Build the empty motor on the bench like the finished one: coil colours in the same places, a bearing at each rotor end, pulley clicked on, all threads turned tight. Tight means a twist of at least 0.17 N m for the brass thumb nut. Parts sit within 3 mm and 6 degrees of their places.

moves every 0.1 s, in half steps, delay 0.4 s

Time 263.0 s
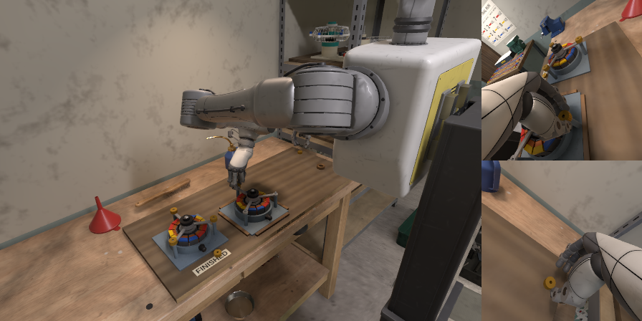C528 R568659584499600500433499574038t514523634i526578635m507578636r489543571e657569527 L487651481501600501541499591017t516466634i526434636m506434635r489453560e466560435

L500498496500410500500i500499500m500499500
L500500496500398500500t500500499i500499500m500499500e488518482
L498500497500396500500t500502499i500496500m500496500
L498498497502396499500t500503500i500495500m500496500r500502504
L500498496501396497500r500503507e458510445
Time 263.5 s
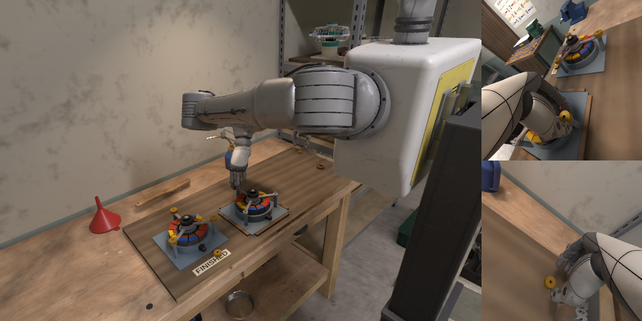C528 R568659584499600500433499574038t514523634i526578635m507578636r489543571e656569527 L487650481500600500509500600021t515469635i526432636m506432635r489453560e467561434

L499498494501396497500t500501500i500499500r500503507
L498498497502396499500r500501506e450504430
L500498496502396499500r500500504
L500496496501396497500r500500503e452498417
L500498496501396497500
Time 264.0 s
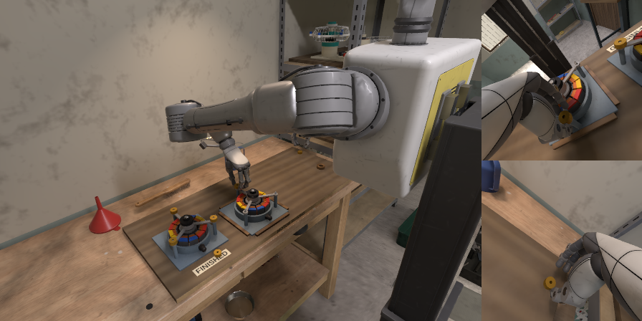C528 R568659584499600500433499574038t514523634i526578635m507578636r489543571e657569527 L487651481500600500424500565028t515472635i526427636m506428635r489456566e458565424

L498498497502400499500
L500500496503408501500e471478439
L503498496503418501500
L504498495503424498500e490532437
L506498494503424498500
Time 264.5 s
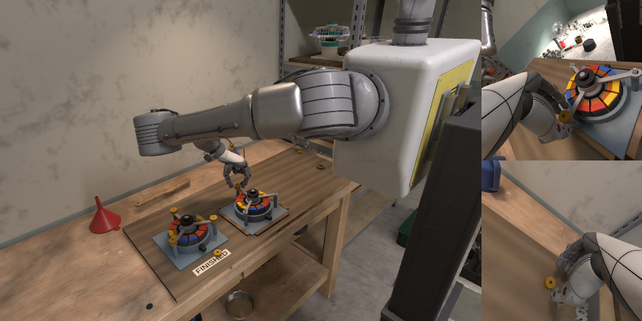C528 R568659584499600500433499574038t514523634i526578635m507578636r489543571e657569527 L487651481499600499403499475028t515472634i526428636m506428635r489457571e445563403

L504500495503420498500
L504500495503412501500
L503500496504400503500
L502498499504396503500
L502498499504394503500
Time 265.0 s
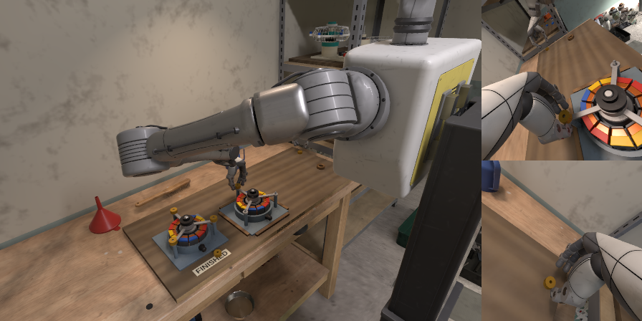C528 R568659584499600500433499574038t514523634i526578635m507578636r489543571e656569527 L487651481500600498446499416028t515472634i526428636m506428635r489457571e441567386

L502498499502394503500
L502498499501400502500
L501496497501434502500
L501498497500474504500
L500498496
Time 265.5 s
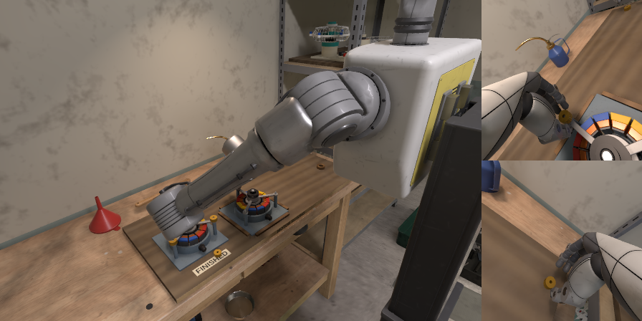C528 R568659584499600500433499574038t514523634i526578635m507578636r489543571e656569527 L487651481501600500534499406028t515472634i526428636m506428635r489457571e456600375

hold
hold
L501498497500500500500
L502498499500502500500t500497500i500504500m500503500e491492505
L502498499500508500500t501495500i500506500m500505500
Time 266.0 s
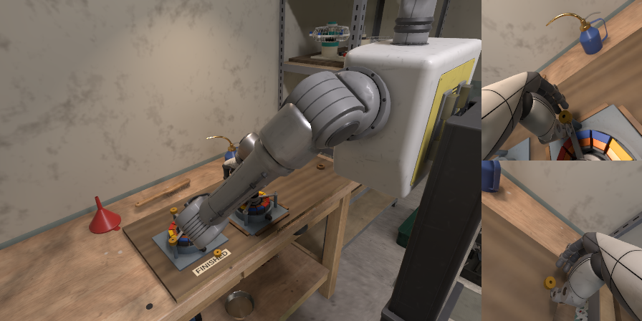C528 R568659584499600500433499574038t514523634i526578635m507578636r489543571e656569527 L487651481500600500568500426028t515472634i526428636m506428635r489457571e469612380

L502498499500514500500i500506500m500505500
L501498497500520500500t501496500i500505500m500505500
L500498496500538500500i499502499m500501499
L501498497500568500500t501491497i499505498m500504498r500500498
L501498497502592499500t501485495i498508497m500507496r500500497e424418474
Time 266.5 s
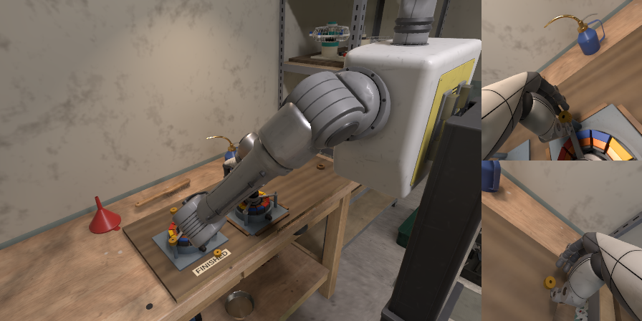C528 R568659584499600500433499574038t514523634i526578635m507578636r489543571e656570527 L487651481500600500565500424021t515468634i526432636m506431635r489457571e467611381

L500498496501602497500t501484495m500508497r500500497
L500498496501604497500t501483495i499508497r500500497
L501498497501604497500t501484495r500500497
L501496497501598497500t501484495r500500497
L499496498501586497500t501484495i499507498r500499497
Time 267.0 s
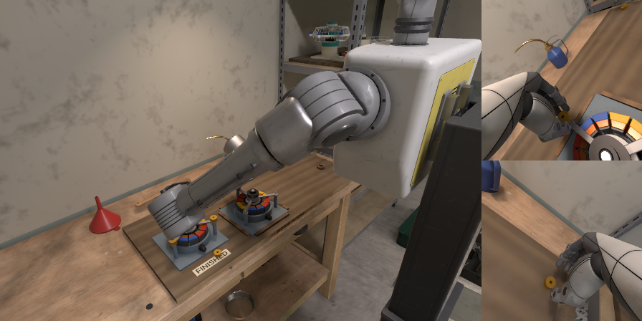C528 R568659584499600500433499574038t514523634i526578635m507578636r489543571e656570527 L487651481499600500514500401017t516467634i525434635m506433635r489456569e456600376

L497496499499578498500t501484495r500499497e488390589
L497496499500578500500t501483495r500499497e507448574
L500496500499582498500t501484495r500499497
L502496499499588498500t501484495
L502496499499596498500t501484495r500499499
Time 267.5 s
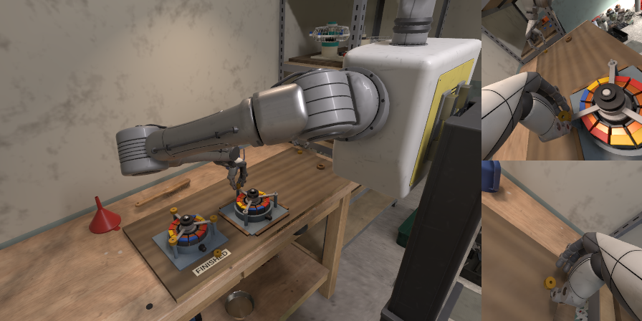C528 R568659584499600500433499574038t514523634i526578635m507578636r489543571e656569527 L487651481499600500433500426016t516466634i526435635m507433635r489456564e441567387

L502496499497602499500t501484495r500499499
L504496500498604501500t501484496m500508497e555510595
L504496500498604501500t501485496
L503496498498604501500t501484495e561498590
L503496498498604501500t501484495
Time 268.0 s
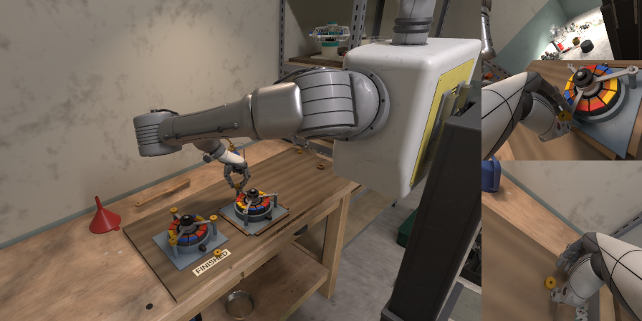C528 R568659584499600500433499574038t514523634i526578635m507578636r489543571e656570527 L487651481500600501400500497016t516466634i526434635m507433635r489454561e445563404

L503496498499604503500t501484495
L503496498499604503500t501484495e550490557
L503496498499604503500t501484495
L503496496499604503500t501484495e533484539
L503496496499604503500t501484495
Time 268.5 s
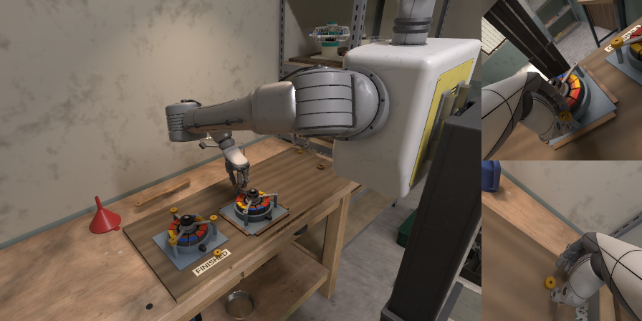C528 R568659584499600500433499574038t514523634i526578635m507578636r489543571e657569527 L487651481501600501440500580017t516466634i526434635m507433635r489454560e459564425

L503496496498588501500t501484495
L503496496500548500500t501484495
L503496496501516502500t501484495
Lt501484495
Lt501484495
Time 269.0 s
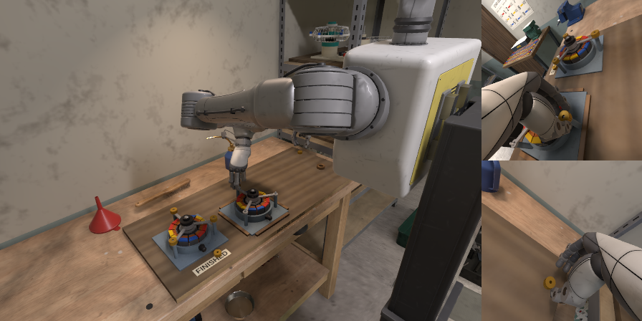C528 R568659584499600500433499574038t514523634i526578635m507578636r489543571e657569527 L487651481500600500528500596016t516466634i526434635m507433635r489454560e466561434

L503496496500496500500t500490497i499505498m500505498
L503496496500488500500t500498500i500501500m500501500
L503496496500468500500t500501500i500499500m500499500
L503496496500432500500e503514496
L500498496500404500500t500501500i500499500m500499500
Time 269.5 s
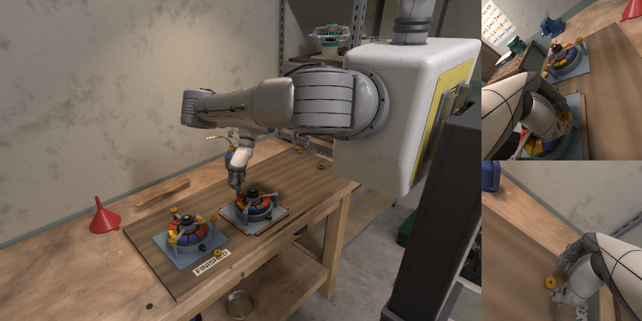C528 R568659584499600500433499574038t514523634i526578635m507578636r489543571e657569527 L487651481500600500541500591017t516466634i526434635m507433635r489454560e467560435

L498500497502394499500m500499500e483520477
L498500497501392497500t500503500i500497500m500496500
L498498497501392497500e463514454
L497498495499392498500
L500498496500392500500i499498500r500502504e451506431
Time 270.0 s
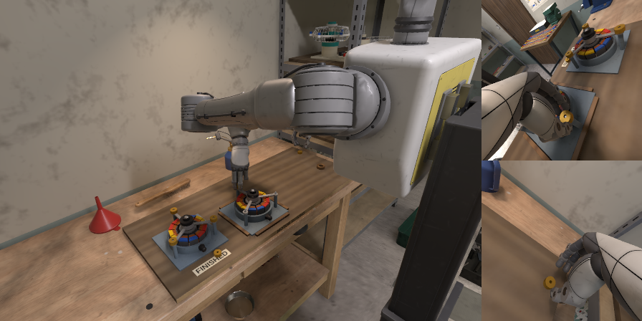C528 R568659584499600500433499574038t514523634i526578635m507578636r489543571e656569527 L488651481500600500486500599021t515469634i527432636m507432636r489454560e466562433

L500498496502394499500r500503507
L500498496502394499500r500502508e447498413
L498498497502392499500r500501506
L498498497503390498500r500500504e454484413
L497500495503396498500
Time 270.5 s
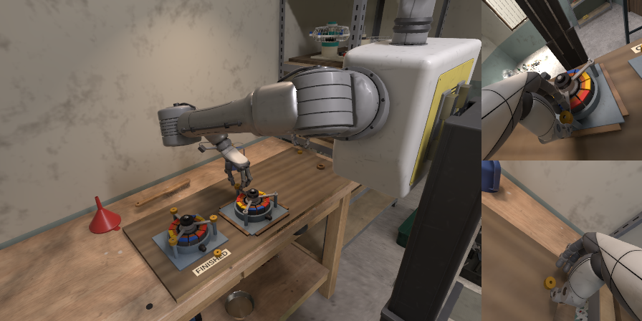C528 R568659584499600500433499574038t514523634i526578635m507578636r489543571e657569527 L487651481499600499409499542027t515471634i526428636m507428636r489455562e455565420

L499498494504408500500
L504498495502418499500r500500501e485524433
L507498496503420498500
L504500495504414500500
L503498494503410501500
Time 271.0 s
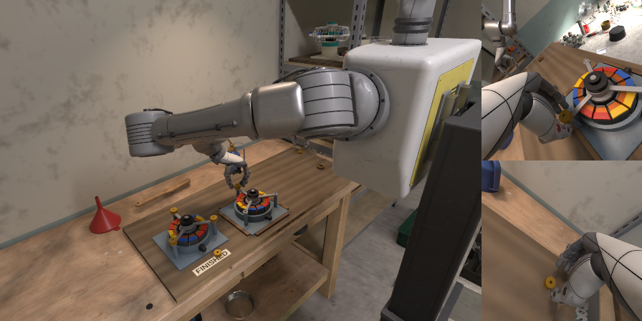C528 R568659584499600500433499574038t514523634i526578635m507578636r489543571e657569527 L487651481499600499414499449028t515471634i526428636m507428636r489457570e442561398

L502498495503400501500
L502498499504394503500
L502498499504392503500
L501498497502404503500
L501498497502444503500
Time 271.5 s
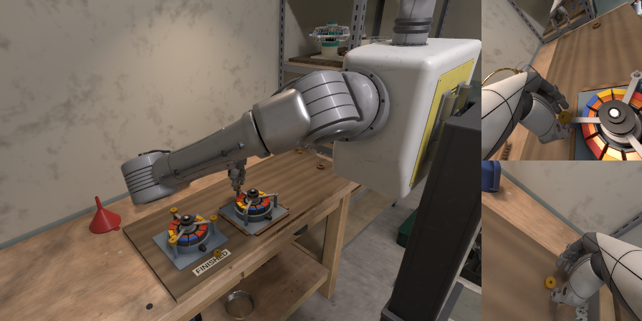C528 R568659584499600500433499574038t514523634i526578635m507578636r489543571e657569527 L487651481501600498476498403028t515471634i526428636m507428636r489457571e444580379

hold
hold
L499500494499506503500t500499500i500502500m500501500
L499500494499512503500t501495500i500505500m500505500
L500498496500518500500i500506500m500505500
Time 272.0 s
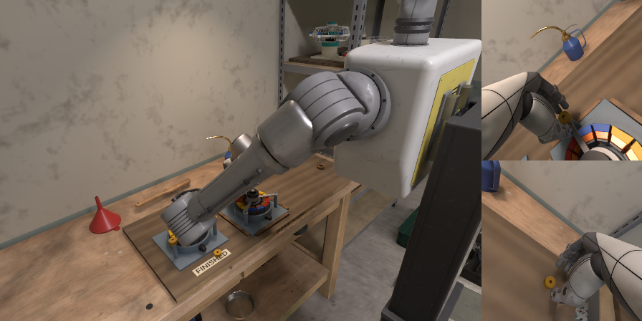C528 R569659584499600500433499574038t514523634i526578635m507578636r489543571e656570527 L487650481501600500548500412028t515471634i526428636m507428636r489457571e462606377

L501498497500528500500t501495500i500506500m500506500
L501498497500558500500t500499500i499502500m500501500e453444489
L503498496500588500500t500493498i499505498m500503498r500500499
L500498496501604497500t501487496i499506498m499507497r500500497
L500498496501606497500t501483495i499508497m499509496
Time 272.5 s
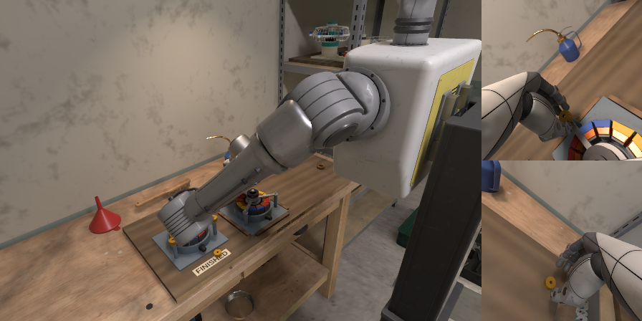C528 R568659584499600500433499574038t514523634i526578635m507578636r489543571e656570527 L487651481500600500539500408020t515468634i526431636m507432636r489457571e461605376

L500496496501594497500t501484495r500500497
L501496497501582497500t501484495i498509497m500509496r500500497
L499496498499576498500t501484495r500500497
L496496497500574500500t501484495r500500497e502434579
L499496498500574500500t501484495r500499497e517500555
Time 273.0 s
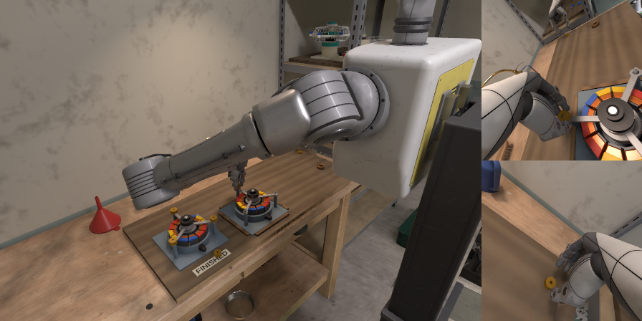C528 R568659584499600500433499574038t514523634i526578635m507578636r489543571e656569527 L487651481499600500458500409016t516466634i526434635m506433635r489457568e445582378

L501496497499582498500t501484495r500499497
L501496497497594499500t500484495r500499497
L501496497497604499500t500484495m500509497r500499498
L501496497497608499500t500484495
L502496495498608501500t500484495m500508497r500498499e558504596
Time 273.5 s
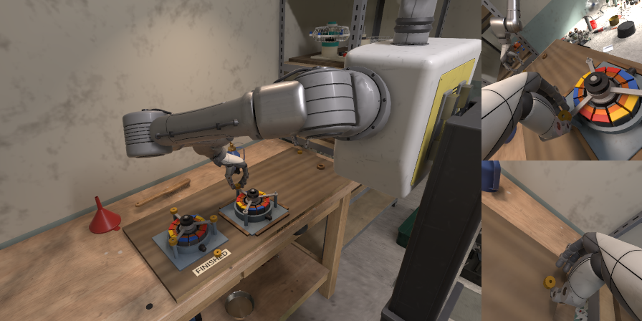C528 R569659584499600500433499574038t514523634i526578635m507578636r489543571e656569527 L487651481499600501410500457016t516466634i526434635m506433635r489456563e441561395

L501496490499608503500t500484495
L497496486497608504500t501484495e560490583
R497494490502500499500 L493496483497608504500t501484495i501514496m500502500e557480578
L485498481498608505500t501486495m500501500e549478564
L483498486498608505500t501486495e542484547
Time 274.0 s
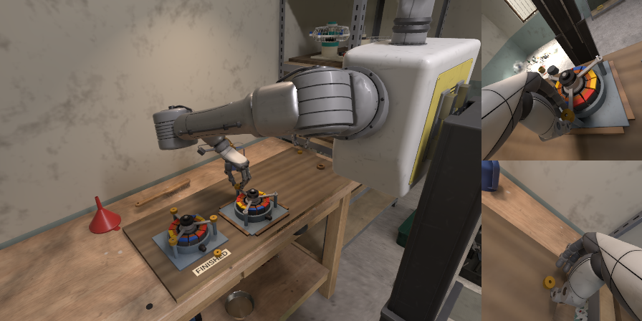C528 R569660585499600500433499574038t514523634i526578635m507578636r489543571e657569527 L488651483501600502413500549015t516465634i523429636m507439633r489454561e453566416

L483498491498608505500t502485495i500510497e535486538
R499498498 L488500495500608504500t502483495i499509497e523482529
L489500497500586504500t503482494
L490498499500544504500
Lt503481494i499510497
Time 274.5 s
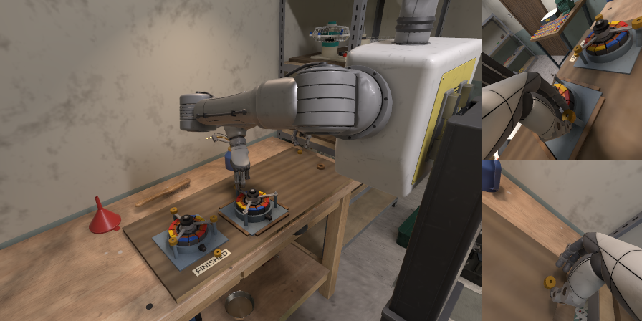C528 R568659583499600500433499574038t514523634i526578635m507578636r489543571e656570527 L489651481502600501492499600013t516466634i525433636m506442632r489453560e465562432

L490498499501502502500
hold
hold
L490498499502488503500t502490497i499506498
L490498499502474503500t500499500i500501500
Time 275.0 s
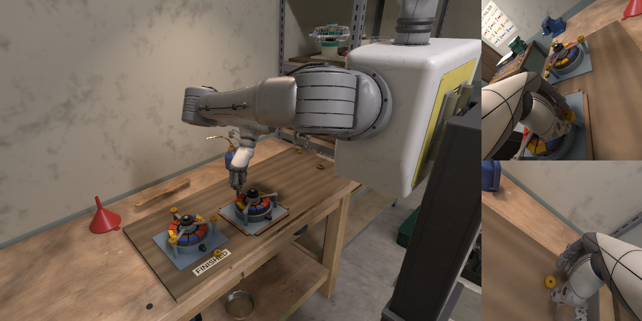C528 R569659584499600500433499574038t514523634i526578635m507578636r489543571e656570527 L488651480501600499541500591013t516466634i526432636m506442632r489453560e467559436

L490498499503444501500t500501500i500499500
L490500499503414501500m500499500
L491500500501398502500t500499500i500499500m500499500e490514485
L493500499500396500500t500499499i500498500m500500499
L496500497500396500500t500502499i500495500m500498499
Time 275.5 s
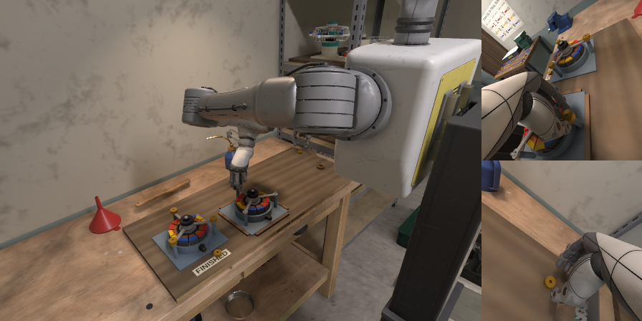C528 R569659584499600500433499574038t514523634i526578635m507578636r489543571e656570527 L488651481501600499529500596015t516468634i526432636m506441632r489453560e467559436

L498500497500396500500t500503499i500496500m500494500r500502505e461514451
L498500497500396500500i500498500m500492501
L498498497500396500500m501491502r500501506e451504433
L500498496502394499500t500499501m500497502r500501506
L500498496502394499500m500500501r500501505e449498416
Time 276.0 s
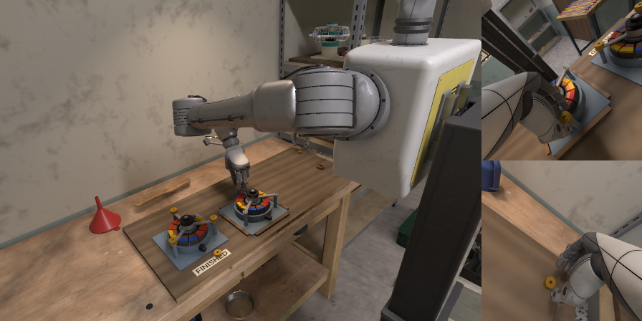C528 R568659584499600500433499574038t514523634i526578635m507578636r489543571e656570527 L487651481500600500443500582024t515471634i526428636m506435633r489453561e462563429

L500498496502396499500
L500498496502398499500i500501500e460482424
L500498496502408499500r500500501
L501498497503420498500
L501498497503426498500
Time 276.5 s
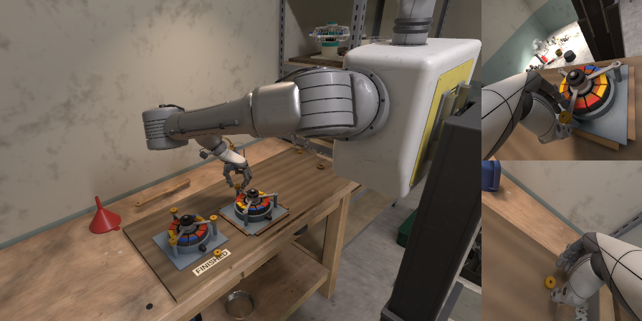C528 R568659584499600500433499574038t514523634i526578635m507578636r489543571e657570527 L487651481499600499400499501029t515472634i526427636m507427635r489456570e448563410

L504498495503430496500e490538441
L509498495503432496500
L503498494503436498500
L500496496504460500500
L501498497
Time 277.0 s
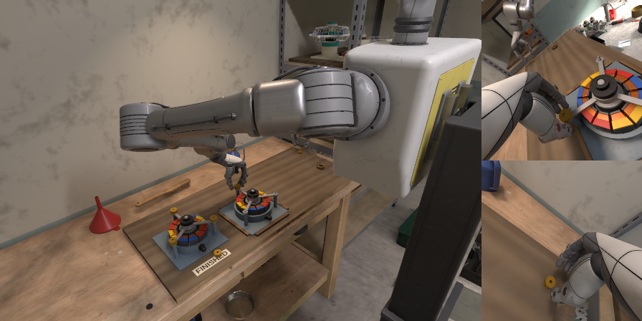C528 R568659584499600500433499574038t514523634i526578635m507578636r489543571e657570527 L486651481499600499427499432028t515471635i526428636m507427635r489456571e440557395

hold
hold
hold
hold
R500496496 L502496495
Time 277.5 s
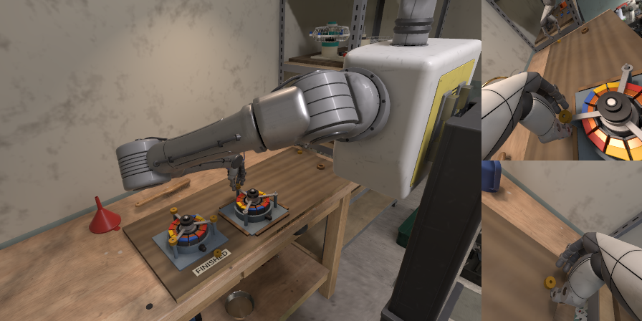C528 R568659584499600500433499574038t514523634i526578635m507578636r489543571e657570527 L487651481500600500455500411028t515471635i526428636m507427635r489456571e441572382

L502496495
hold
hold
L500498500500504500500t501497500i500504500m500502500
L500498500500512500500t501494500i500507500m500505500
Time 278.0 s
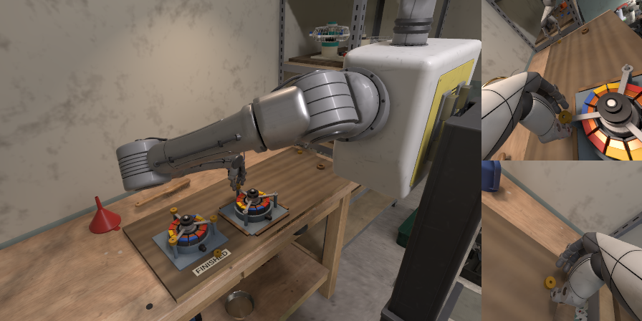C528 R568659584499600500433499574038t514523634i526578635m507578636r489543571e657570527 L487651481500600500455500410028t515471635i526428636m507427635r489456571e442573382

L499500498500518500500i500507500m500505500
L501500497500524500500t500499500i499505500m500505500
L501500497500542500500t500496499i499503499m500501499e493430554
L498500497500560500500t501489497i499506498m500503498r500500498e500416578
L497498499498568501500t502483495i499508497m500506497r500500497e509460561
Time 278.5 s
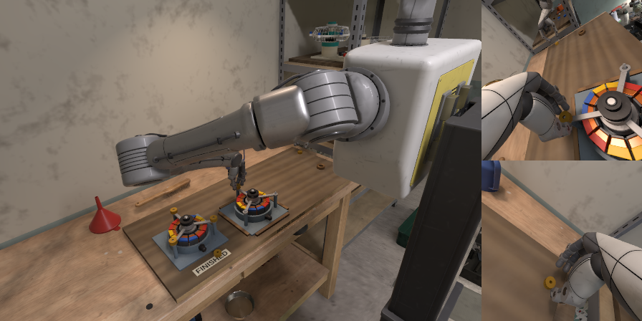C528 R568659584499600500433499574038t514523634i526578635m507578636r489543571e656570527 L487651481500600500450500413021t515468635i526433636m507431636r489456571e441571383

L499496498498580501500t502482494i498511496m500507497r500500497
L503496496499592498500t501483495i498512496r500500497
L503496496499598498500t501484495m500507498r500500497
L503494498499600498500t501483495r500500497
L503496496498602501500t501483495r500500497e553514592
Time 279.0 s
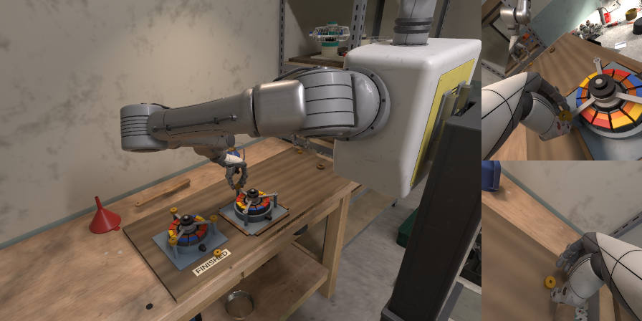C528 R569659584499600500433499574038t514523634i526578635m507578636r489543571e656570527 L487651481499600500416499446017t516466634i526433636m507433635r489456569e441557396

L503496494498602501500t501483495i498513496m500505498r500499497
L502496492498602501500t501483495i497513496r500499497e559500586
L501496493499602503500t501483495r500499497
L501498493499602503500t501482495m500503499r500499498e557484574
L501498493499602503500t501482494m500504498
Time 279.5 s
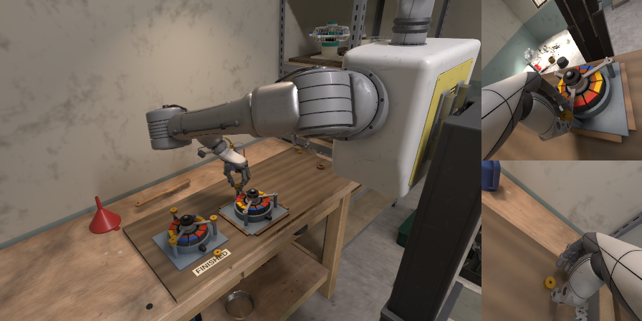C528 R568660584499600500433499574038t514523634i526578635m507578636r489543571e657570527 L487651482501600501405500533016t516466634i527433636m506435635r489456564e450564412

L500498496499602503500t501482494i498511496r500499499e544486551
L503498496499600503500t501481494
L501498497501600502500t501481494
L500498496501596502500t501482494e515482519
L500498496501560502500t501482494
